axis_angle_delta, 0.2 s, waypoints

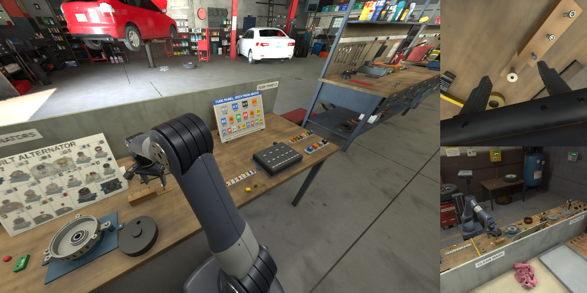R 527 158 99, -1 0 -100, 60 80 0, 74. Base. Camera 15 111 650, 67 -39 -63, -50 -87 0

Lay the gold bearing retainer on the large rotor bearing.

position: 1.3 -5.2 -0.9; rotation: -0.51 -0.30 -0.81 1.1
